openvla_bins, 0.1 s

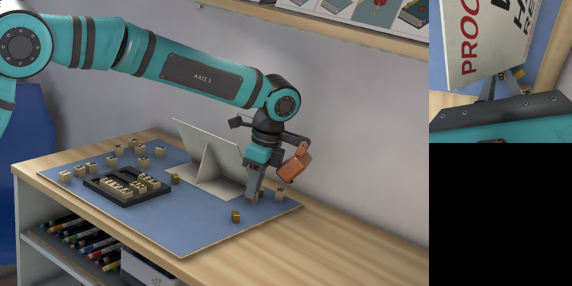R 86 105 1593, -20 89 41, 39 -31 87, 25. Camera 1490, 7 -93 -36

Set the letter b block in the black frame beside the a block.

128 128 128 128 128 128 57
